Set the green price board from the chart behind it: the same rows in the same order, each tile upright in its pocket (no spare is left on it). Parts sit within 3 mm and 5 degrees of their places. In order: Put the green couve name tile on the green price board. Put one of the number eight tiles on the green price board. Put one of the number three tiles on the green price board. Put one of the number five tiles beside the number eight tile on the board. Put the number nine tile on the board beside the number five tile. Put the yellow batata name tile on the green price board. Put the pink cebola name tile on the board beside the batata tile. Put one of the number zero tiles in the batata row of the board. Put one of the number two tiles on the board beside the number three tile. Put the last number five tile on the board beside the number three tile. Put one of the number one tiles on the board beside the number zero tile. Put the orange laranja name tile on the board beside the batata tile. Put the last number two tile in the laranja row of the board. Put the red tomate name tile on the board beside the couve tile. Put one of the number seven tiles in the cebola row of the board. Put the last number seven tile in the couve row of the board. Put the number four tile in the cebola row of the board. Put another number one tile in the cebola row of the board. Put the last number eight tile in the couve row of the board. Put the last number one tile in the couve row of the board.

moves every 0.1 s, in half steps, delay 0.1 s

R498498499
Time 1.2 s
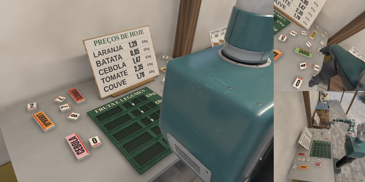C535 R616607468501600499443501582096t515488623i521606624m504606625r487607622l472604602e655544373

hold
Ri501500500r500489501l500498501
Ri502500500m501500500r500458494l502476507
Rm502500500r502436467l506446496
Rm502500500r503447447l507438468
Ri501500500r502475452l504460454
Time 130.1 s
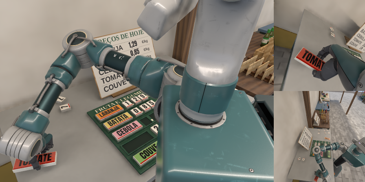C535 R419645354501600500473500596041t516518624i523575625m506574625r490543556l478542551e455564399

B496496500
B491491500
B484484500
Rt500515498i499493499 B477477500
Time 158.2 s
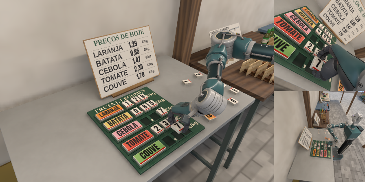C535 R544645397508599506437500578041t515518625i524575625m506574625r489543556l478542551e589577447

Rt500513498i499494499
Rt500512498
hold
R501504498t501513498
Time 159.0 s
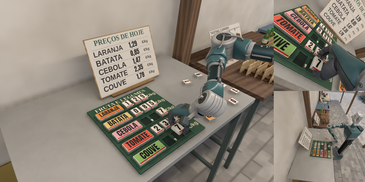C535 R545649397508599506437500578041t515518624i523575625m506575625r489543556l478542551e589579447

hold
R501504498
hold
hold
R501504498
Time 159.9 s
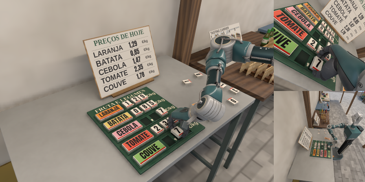C535 R545653397508599506437500578041t515518624i523575625m506575625r489543556l478542551e590582446

R501510498t500499500i500501500m500501500
Rt500499500i500502500
Rt500499500i500502500m500502500
Rt500498500i500503500m500503500
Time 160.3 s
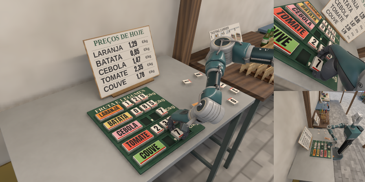C535 R545655397508599506437500578045t515516625i524576626m506576625r489543556l478542551e590583446

Rt500495500i500504500m500505500r500499501l500499501
Rt500496500m500504500r500500503
Rt500498500r500498506l501498505
R499496498r500499503l501499503
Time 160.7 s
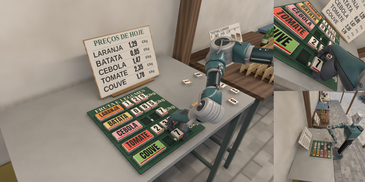C535 R545655397508599506437500578053t515512625i524580626m506581625r490543558l478541552e590583446

R499484498r500498506l501499506
R502472499500498500500
R507470508500494500500r500499505l501499504e509470516
R511476522500486500500i500501500r500500502l500500502e521466527
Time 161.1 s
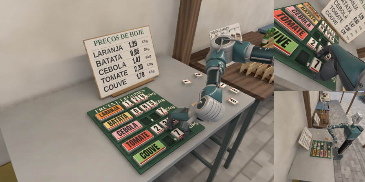C535 R545651397508599506436500577053t515512625i524580626m506581625r490540564l478540558e590579448

R519484544501472502500
R530490566499458502500
R546496591498442501500l501500500
R557498606498428501500e666446603
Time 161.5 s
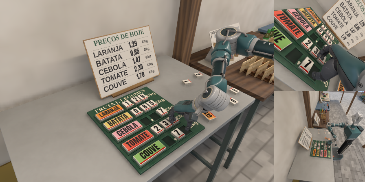C535 R549648408506600507421500561054t515512625i524581626m506581625r490540566l478539559e606572462

R569498613496420501500e700444589
R575498611496418501500e708444561
R574500601496422499500e684442531
R568498588496428499500e635426504
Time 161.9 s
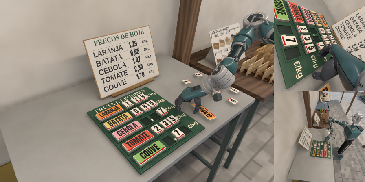C535 R564648431501600507400501509054t515512625i524581626m506581625r490540566l479539559e646560476

R555498571496442501500e576422488
R538496551498460501500e542442487
R527498536500474500500e531476493
R525500528499478498500e535500498
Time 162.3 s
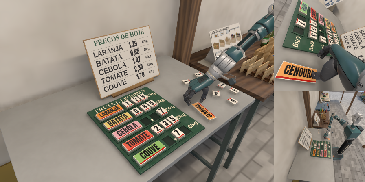C535 R574648444499600504404500472054t515512625i524581626m506581625r490540566l479539559e658549474

R524500526499478498500e537510499
R524500524500478500500
R523500522502478499500
R528500525499474498500
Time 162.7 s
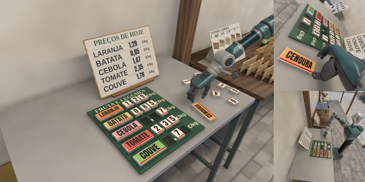C535 R579648450498600504409500458054t515512625i524581626m506581625r490540566l479539559e667553474

R544500537499462498500e570572496
R559500551498450499500e571574492
R572500560499442498500e555558490
R585502567499434496500e533534492
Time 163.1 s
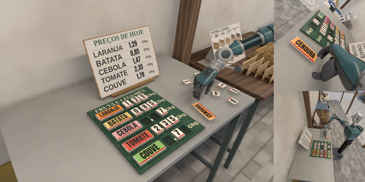C535 R589648459498600502425500434054t515512625i524581626m506581625r490540566l479539559e680566472

R591504569499428496500e512516497
R585508560499434496500e498508501
R568512547499446496500e492504502
R549518531501464496500e490502503
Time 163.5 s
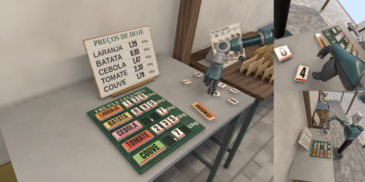C535 R606649473498600500462499408054t515512625i524581626m506581625r490540566l479539559e682568472

R530518518501478498500
R512512507501488498500
hold
hold
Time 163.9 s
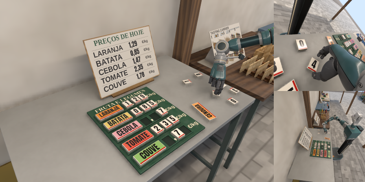C535 R612652476499600499476499403054t515512625i524581626m506581625r490540566l479539559e680569472

hold
R503500495
R505504494
R505508494
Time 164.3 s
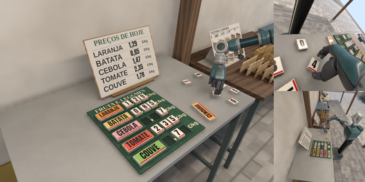C535 R612653476500600500476500403054t515512625i524581626m506581625r490540566l479539559e680569472

R503514497
R503520497502502499500
R501522498t500503500i500497500m500497500
R501518496t500505500i500495500m500495500
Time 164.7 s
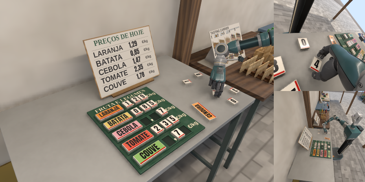C535 R613657476500600500475500403053t515513625i524581626m506581625r490540566l479539559e680570472

R499514496m500495500
Rt500505500i500495500m500495500
Rt500501500i500499500m500499500
Rt501506499i500497499m500498499
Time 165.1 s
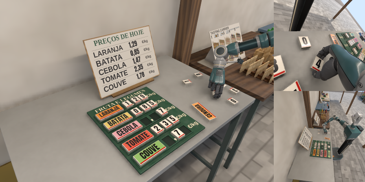C535 R613659476500600500475500403044t515517625i524576626m506576625r490540566l479539559e679571473

Rt501512498i500495499m500496499r500500497l500500497
R501496498t501515497i499493499m500493498
R501476498
R499456496t501514497i499492499m500492498r500500497l501501498
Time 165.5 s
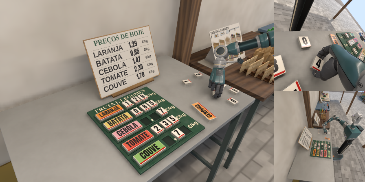C535 R613657476500600500475500403042t515519624i524576625m506576625r490540563l479539557e680570472

R491452492500506500500l501501498
R479460485500514500500r500500497l501501498
R458474473498530501500r500501497l500500498
R437484463498544501500
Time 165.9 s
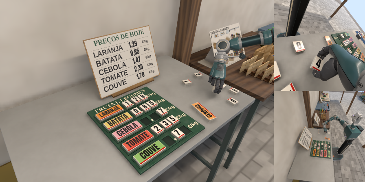C535 R608649474500600500465500406041t515519624i524575625m507575625r490541560l479540554e682569472

R416492448500560500500r500501497l500500498e488490503
R399494440501570502500e479486506
R398498438501572502500e469482509
R403500441501570502500t500514498r500501498l500501499e455472511
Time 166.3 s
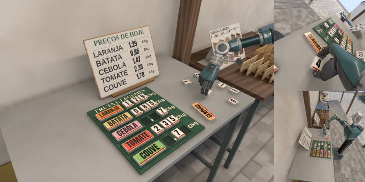C535 R589648463501600500427501432041t515519624i524575625m507575625r490541557l479540552e678566473

R416496450501560502500e443460511
R436496459501546502500e446458508
R451498469501536502500e445458504
R458498471501532502500e442456501
